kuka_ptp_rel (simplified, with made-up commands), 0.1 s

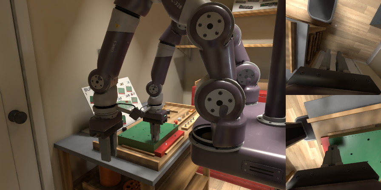R joints -24 26 32 104 0 17 114, 368 -53 91, -1 0 -100, 100 -1 -1, 5. L joints 17 10 26 120 0 25 -11, 340 275 178, -1 0 -100, -11 99 0, 20. Torso joints 764. Base. Camera -47 684 494, 52 -82 -24, -84 -54 -3

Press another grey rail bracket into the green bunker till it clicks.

R: GRIP(0.0)
